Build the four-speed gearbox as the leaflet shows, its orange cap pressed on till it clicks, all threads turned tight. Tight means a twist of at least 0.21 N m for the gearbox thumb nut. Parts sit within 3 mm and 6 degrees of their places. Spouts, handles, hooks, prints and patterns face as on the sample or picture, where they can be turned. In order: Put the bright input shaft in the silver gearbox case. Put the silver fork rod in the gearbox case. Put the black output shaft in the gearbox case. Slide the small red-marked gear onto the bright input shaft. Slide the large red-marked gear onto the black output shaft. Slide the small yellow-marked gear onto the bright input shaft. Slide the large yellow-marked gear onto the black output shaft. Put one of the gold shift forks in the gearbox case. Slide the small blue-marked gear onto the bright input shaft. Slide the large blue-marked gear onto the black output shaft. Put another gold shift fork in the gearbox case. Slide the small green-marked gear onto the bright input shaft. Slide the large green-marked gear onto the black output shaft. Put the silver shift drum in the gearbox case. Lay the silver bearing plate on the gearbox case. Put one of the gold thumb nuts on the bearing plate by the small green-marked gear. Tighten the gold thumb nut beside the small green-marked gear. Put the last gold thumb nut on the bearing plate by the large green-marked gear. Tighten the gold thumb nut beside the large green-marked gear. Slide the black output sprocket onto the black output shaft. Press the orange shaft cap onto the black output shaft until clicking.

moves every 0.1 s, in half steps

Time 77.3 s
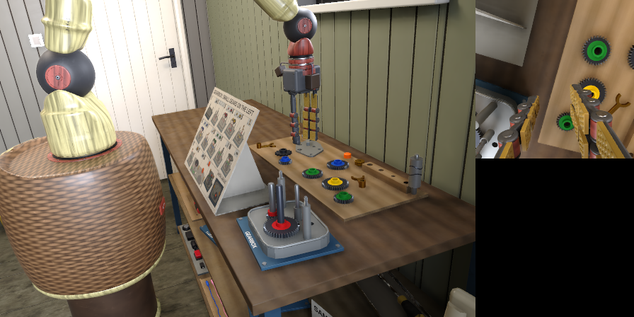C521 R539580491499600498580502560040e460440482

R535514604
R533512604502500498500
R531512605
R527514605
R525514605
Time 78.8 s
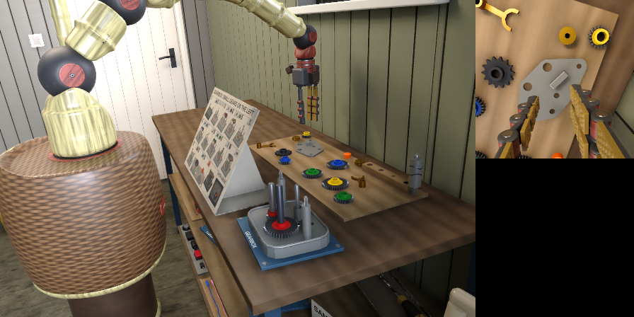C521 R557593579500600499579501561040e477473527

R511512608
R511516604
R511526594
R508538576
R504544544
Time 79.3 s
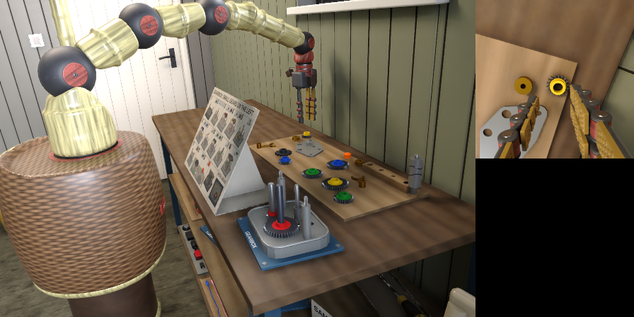C521 R561601605499600499579501561040e481497542

R501538514
R498518498
hold
hold
hold
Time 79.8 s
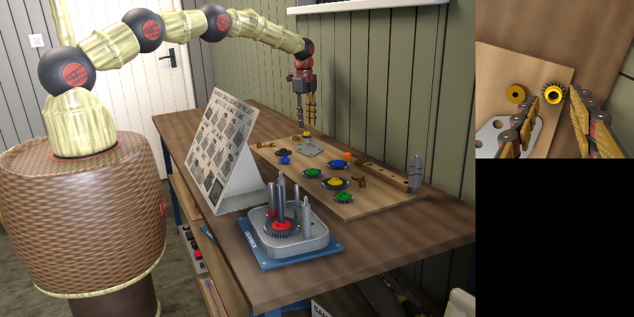C521 R561605605500600500579500561040e481503543

hold
hold
R496496494
R494494492
hold
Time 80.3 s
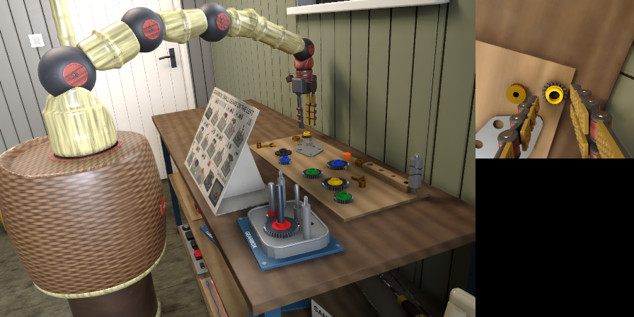C521 R561605605500600500579500561040e481502543

hold
hold
hold
R498508496
R500518494
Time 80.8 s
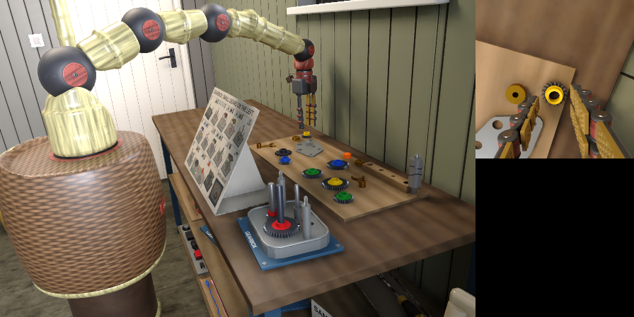C521 R561607605500600500579500561040e481503543

R498524494
R498520496
R496520496
R496518496
hold
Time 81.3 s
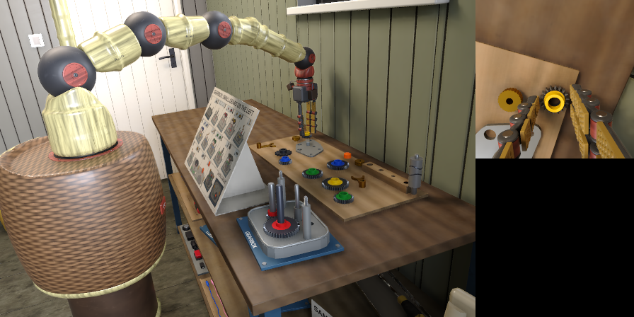C521 R561614605500600500579500561040e482508543

hold
R496494496500500500472
R496496496
hold
hold
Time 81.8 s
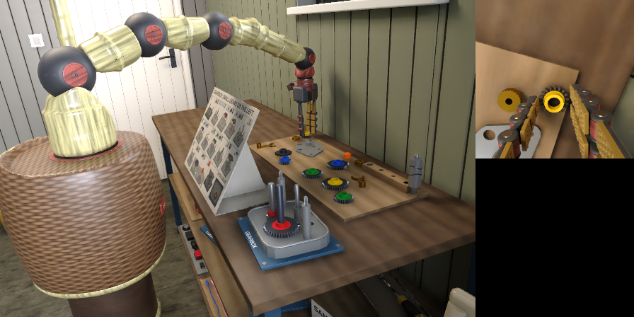C521 R561614605500600500579500561039e482508544

hold
hold
hold
hold
hold
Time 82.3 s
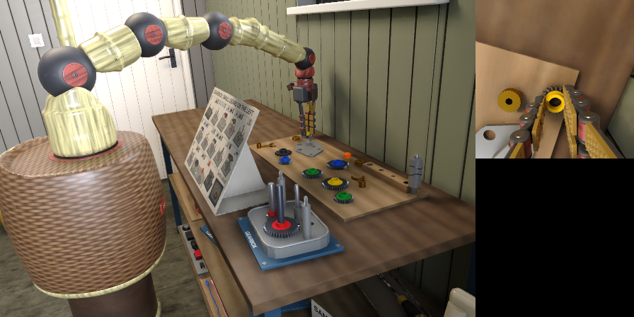C521 R561614605500600500579500561022e482508544

hold
hold
hold
R496474496
R496450494
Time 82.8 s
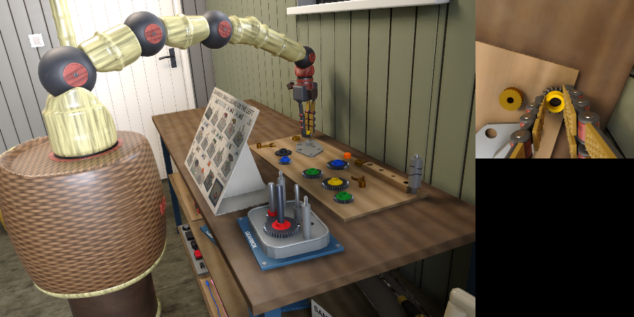C521 R561611605500600500579500561021e482507543

R493420486
R488408469
R485422439
R479450409
R477472393
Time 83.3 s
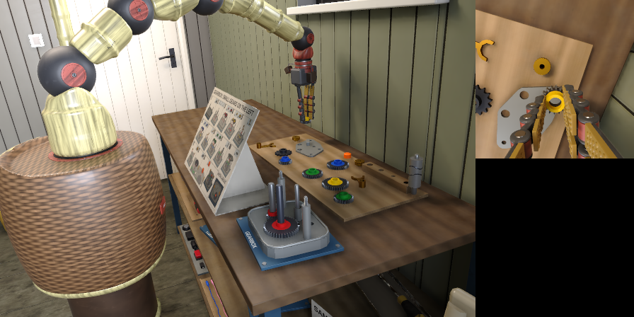C521 R558594590500600500579499561021e478483536

R477476391
R475482391498498502500
R475482391
R475480389
R475480389
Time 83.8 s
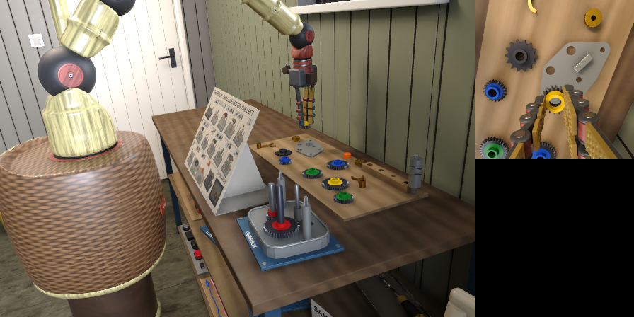C521 R552590560500600500579500562021e474464520

R475480389
R477480389
R477480389498498500500
R477482389
R475482389
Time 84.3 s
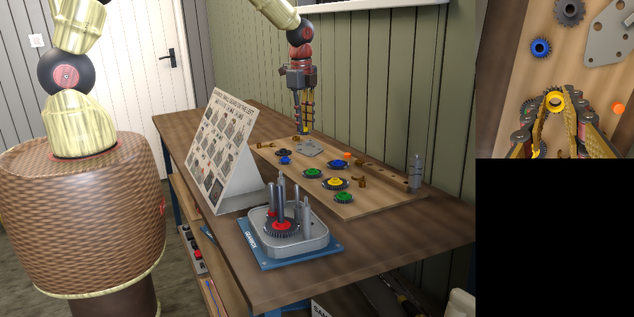C521 R545586531500600500578500562021e468451504

R477480389
R475480389
R477482389
R477482389
R475482389
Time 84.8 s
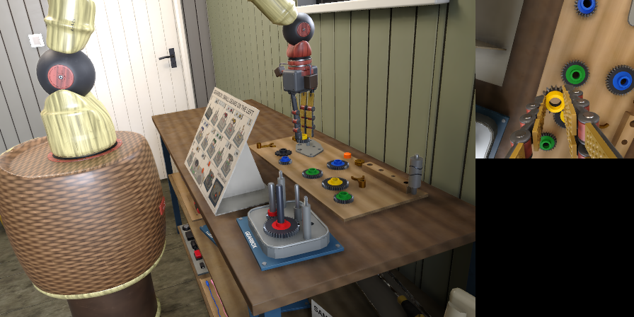C521 R539582501500600500578500562021e462442489

R469480391498498502500
R465480394
R461480394
R457482396
R449482398
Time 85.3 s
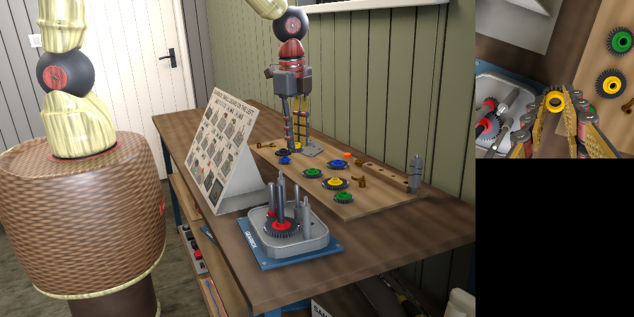C521 R529577473499600501578500563021e454436476

R445482401
R441482403
R439484405
R442496413
R446512423
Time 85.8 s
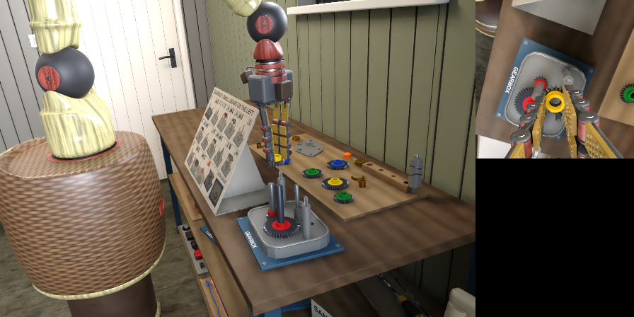C521 R513575448500600501578500563021e443431466

R465528448498498502500
R485536475
R496524494
R498506502
hold
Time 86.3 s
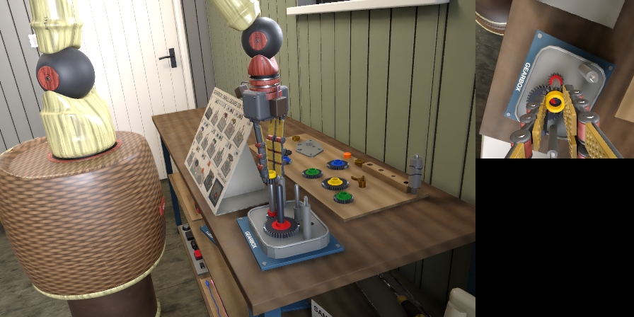C521 R510582443498600500577501564021e444433462

hold
hold
hold
R500498500
R500498502
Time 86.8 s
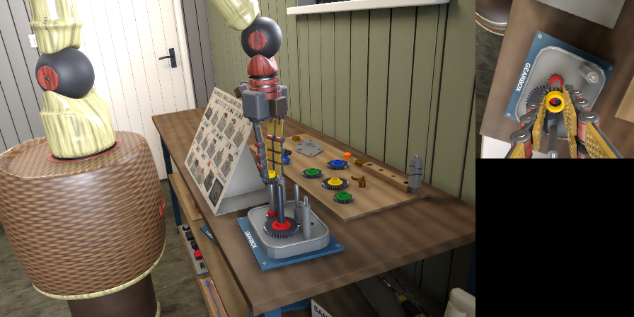C521 R510582443499600500577501564021e444433462

R500498502
hold
hold
R498502500500498498500
R496508500
R496510502
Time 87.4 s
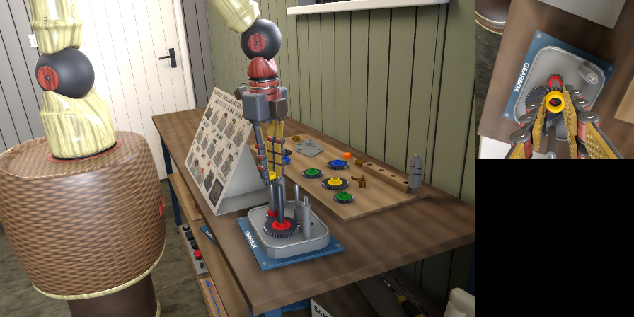C521 R510583443499600500577501564021e445433462

R498510500
R498510500
R498508500
R498504500
hold
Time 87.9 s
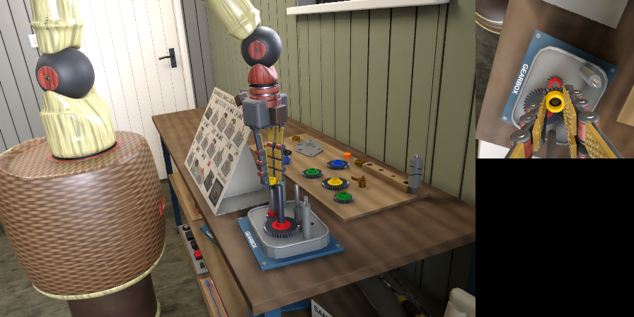C521 R510586443499600500577501564021e447435461

hold
hold
hold
R498514500
R498534502
R498550502
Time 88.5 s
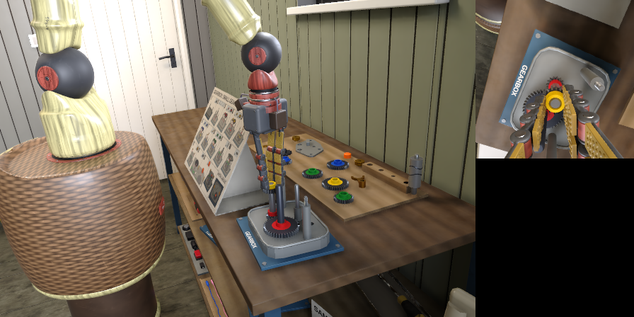C521 R510590444499600500577501564021e449437461

R498550500
R496540500
R496526500
R496520500
R498516500
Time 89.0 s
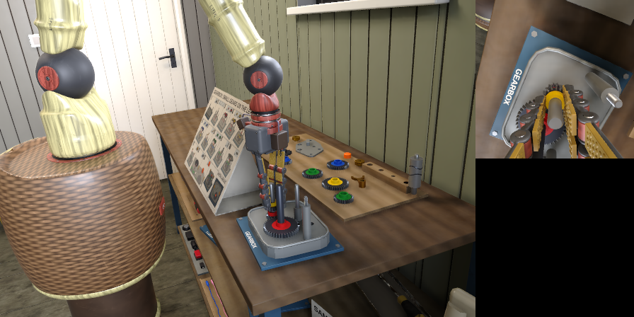C521 R510601444499600500577501564021e455443459

R498510500
hold
hold
R498498500
hold
hold
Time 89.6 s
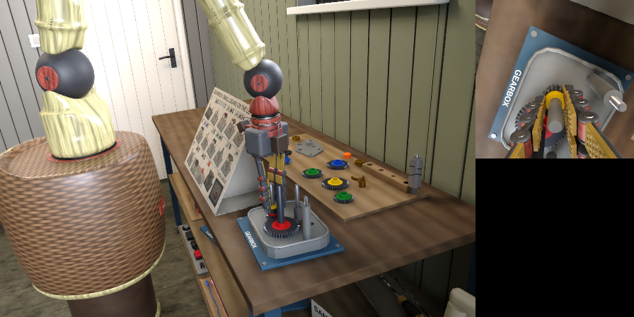C521 R510602444499600500577501564021e456444459

hold
R498496500
hold
hold
hold
R498496500500500500510
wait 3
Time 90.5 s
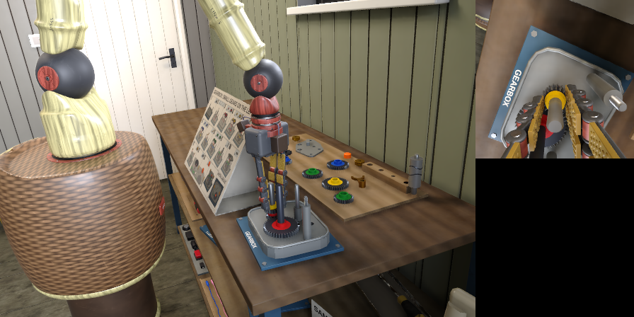C521 R510602444499600500577501564031e456443459

hold
R498498500
R498494500
R498478500
R498456502
R498432502
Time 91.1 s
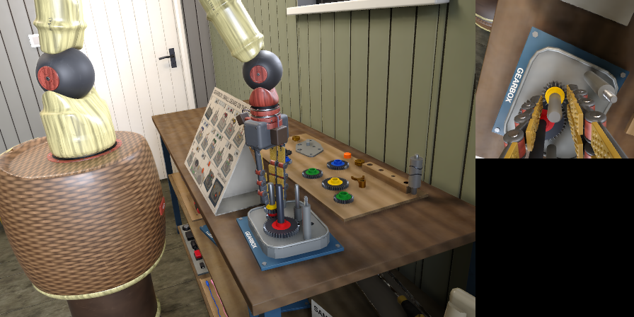C521 R510596444499600500577501564031e453441460

R500416504
R515414515
R532426532500500500500
R555452553
R572476571500502500500
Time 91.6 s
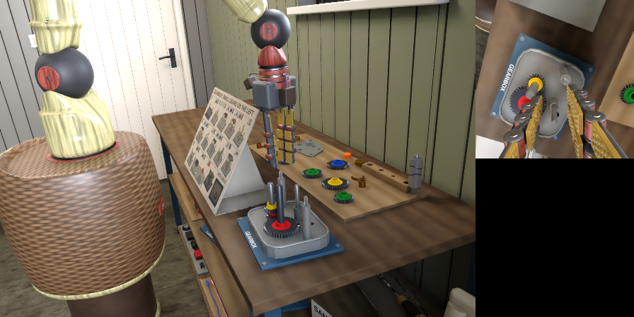C521 R519578452500600499577501564031e446433465

R578490576
R578496576502502500509
R574508574502502500500
R572520573502502498500
R572534571502502498500
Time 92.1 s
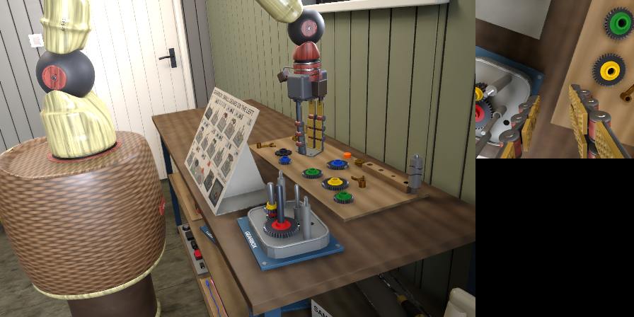C521 R540581473499600499578501562040e460440474

R571544569502502498500
R567552567502502498500
R563556561
R555564551502502496500
R542568540
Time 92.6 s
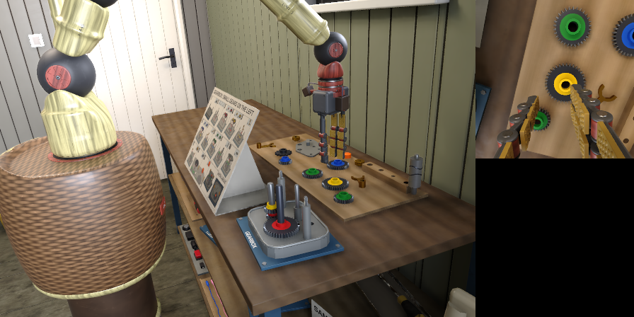C521 R557597490499600499579501561040e477456482

R523560523
R508542506
R500520498
R498504496
hold
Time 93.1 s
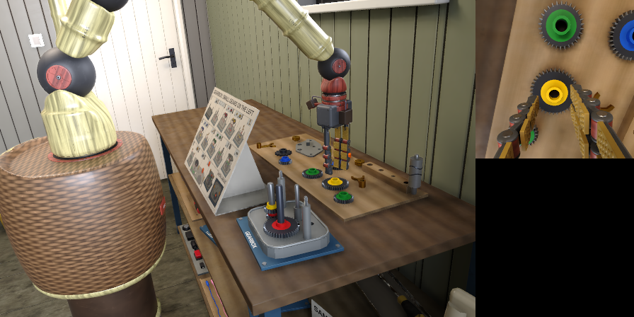C521 R559605492500600500579500561040e482463484

hold
hold
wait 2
R496496496
hold
hold
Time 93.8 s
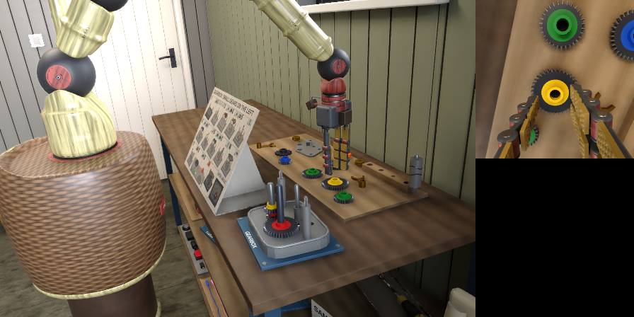C521 R559605491500600500579500561040e482463484

hold
R500508498
R500520500
R500526500
R500522500
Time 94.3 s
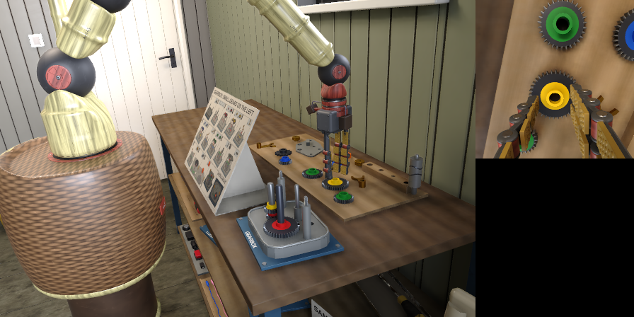C521 R560609492500600500579500561040e484466484

R498518498
R496516498
R498508498
hold
hold
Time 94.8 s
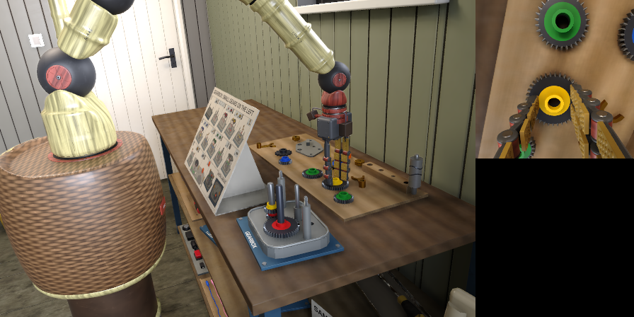C521 R560613492500600500579500561040e485469485

R498496498500500500472
hold
hold
hold
hold
hold
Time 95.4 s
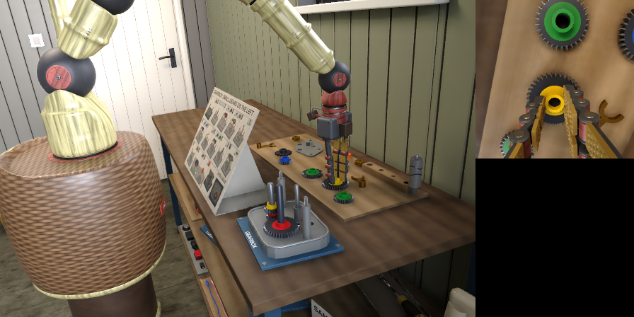C521 R560613492500600500579500561022e485469485

hold
hold
hold
hold
R496478496500502500500
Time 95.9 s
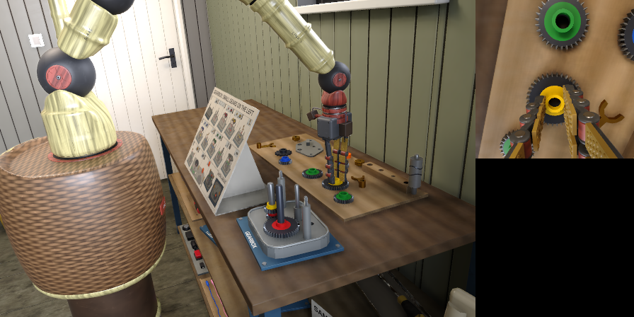C521 R560613492500600500579500561022e485469485

R494458492
R487432481
R474420467500502500500
R462420452
R453428438500502502500
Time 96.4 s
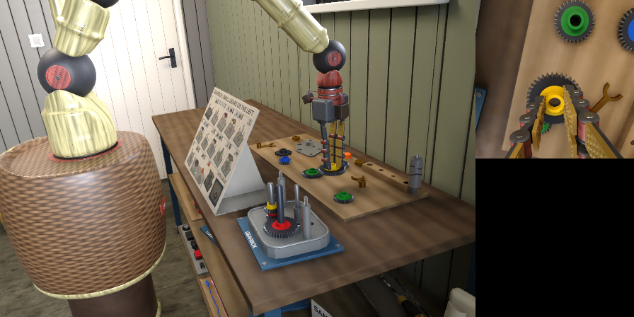C521 R555598485501600500580500560022e476456481

R449434432500504502500
R449436432
R447440431
R444444429500502502500
R442450425
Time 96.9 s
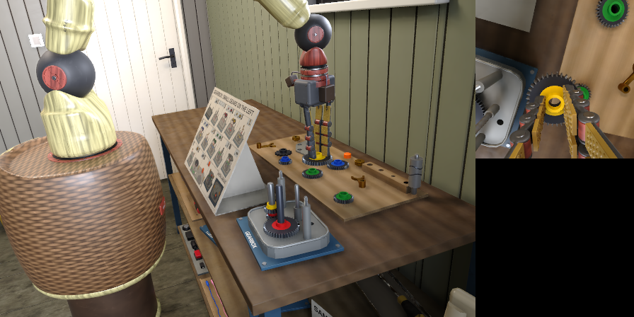C521 R541582467500600501582499558022e462442472

R442458423498502502500
R440466419498504502500
R438474419
R438480417
R438486417498502502500
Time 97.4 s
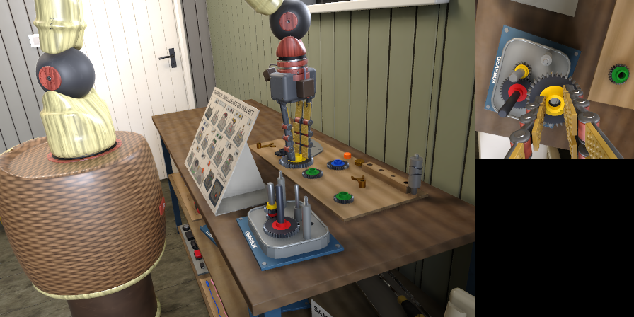C521 R525574446500600501583500556022e449434463

R440490421
R445496431498502500500
R462508452
R479518475
R492514490
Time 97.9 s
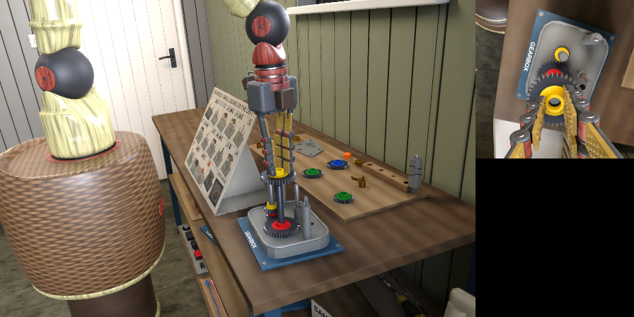C521 R513576430500600500584500555022e444432457

hold
hold
hold
hold
hold
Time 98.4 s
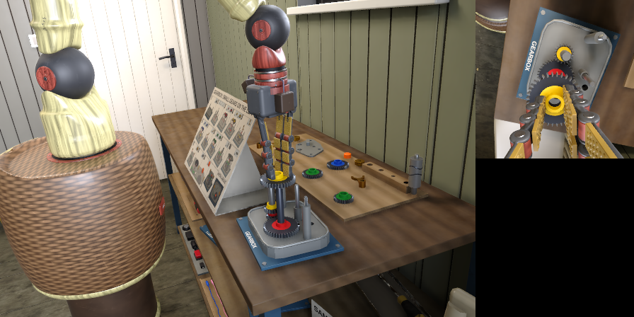C521 R513577430500600500584500555022e444433457

R500496502
R498496504
hold
hold
hold
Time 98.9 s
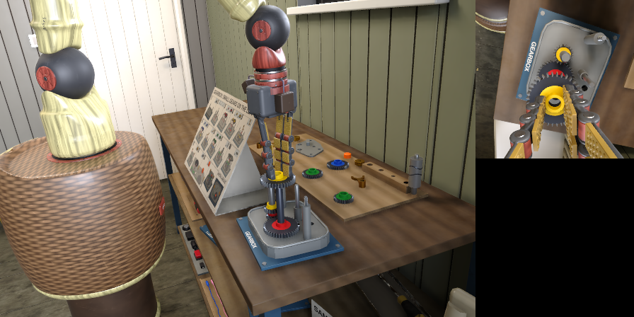C521 R513577430500600500584500555022e444433457

R500500502500496500500
R502506502500492500500
R500510502500492500500
R498508502
R498508502
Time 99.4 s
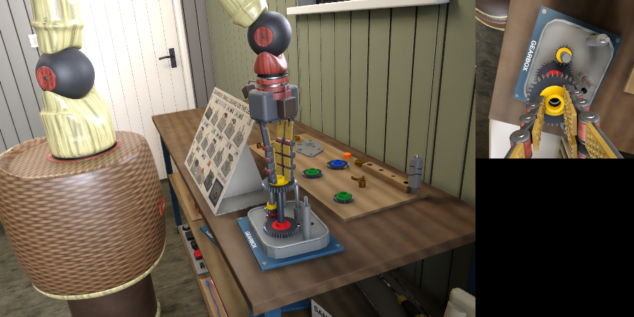C521 R514580431500600500581500559022e446434457

R498508500
hold
hold
R498494502
hold
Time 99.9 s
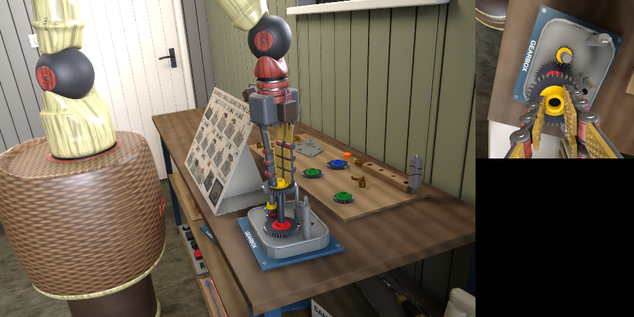C521 R514581431500600500581500559022e447435456

hold
hold
R498512500
R496530500
R496546500
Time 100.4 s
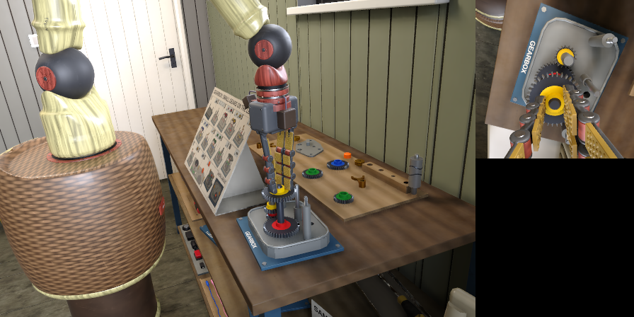C521 R513586431499600500581501559022e449437455

R498548500
R498550500
R498544500
R496534500
R496522502
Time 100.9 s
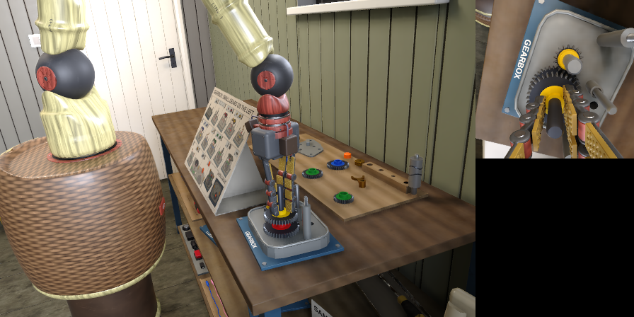C521 R513599430499600500581500559022e456444453

R496516502
R498512502
R498506502
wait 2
R498496500
hold
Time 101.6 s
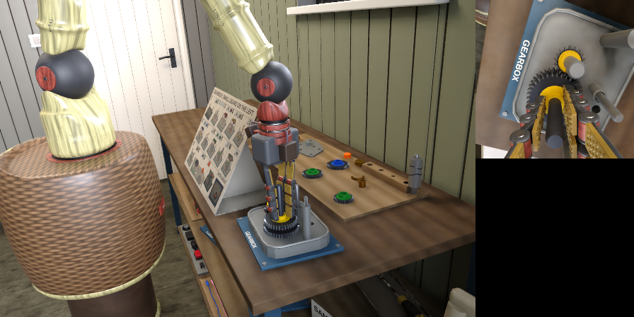C521 R513602431500600500581500559022e457446452

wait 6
R498496500500500500510
R498496500500500500509
hold
hold
hold
